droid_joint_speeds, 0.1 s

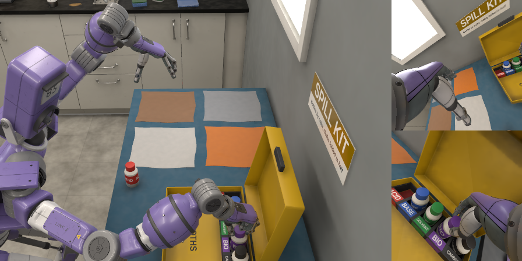R joints 118 51 -53 66 66 -77 8, 684 -392 909, 0 0 -100, 100 0 0, 26, tips 14 26 125, 24 68 125, 6 67 125, -10 43 56. L joints 164 12 -65 65 -101 112 -129, 534 24 1213, 0 0 -100, -100 0 0, 96, tips 15 12 123, 21 -106 124, 4 -106 125, -13 -107 122. Torso joints 247. Base. Camera 377 -1040 1838, 21 76 -62, 96 -27 0

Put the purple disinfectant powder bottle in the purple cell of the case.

[-0.08, 0.01, 0.01, 0.03, -0.01, 0.06, 0.01, 0.88, 0.000, 0.000, 0.000, 0.000, 0.000, 0.000, 0.000, 0.000, 0.000, 0.000, 0.000, 0.000, 0.00, 0.00, 0.00, 0.00, 0.00, 0.00, 0.00, 0.00, 0.000, 0.000, 0.000, 0.000, 0.000, 0.000, 0.000, 0.000, 0.000, 0.000, 0.000, 0.000, 0.000, 0.000, 0.000, 0.00]
